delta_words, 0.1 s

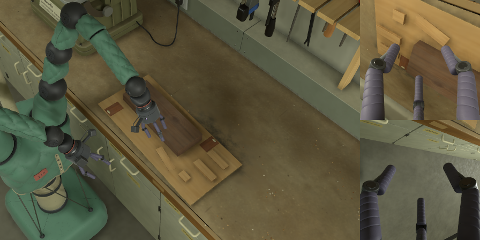R -247 1468 829, 59 81 -2, 81 -59 -2, 80. L -20 1433 965, 36 90 -25, -93 38 1, 71. Camera 1605, 4 81 59, 100 -5 0

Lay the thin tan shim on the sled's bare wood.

done
